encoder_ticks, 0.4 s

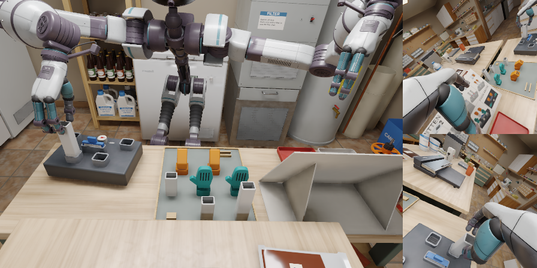R joints 148 54 -101 114 -109 74 -114, 763 -199 207, 1 0 -100, 100 -3 1, 39, tips 21 28 153, 34 87 155, 9 87 154. L joints 96 80 -19 97 96 -95 -9, 621 573 355, 1 0 -100, -91 42 0, 119, tips 22 14 152, 30 -130 154, 6 -130 154. Torso joints 290. Base. Camera 1287 248 608, -80 -7 -59, -12 99 5
3728,2660,904,3344,809,2892,745,39,21,28,153,34,87,155,9,87,154,3144,2958,1831,3147,3141,963,1949,119,22,14,152,30,-130,154,6,-130,154,290,0,0,2048

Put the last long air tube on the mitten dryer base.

3738,2563,929,3299,835,2916,773,59,21,18,153,34,97,155,9,98,154,3144,2958,1831,3147,3141,963,1949,119,22,14,152,30,-130,154,6,-130,154,290,0,0,2048
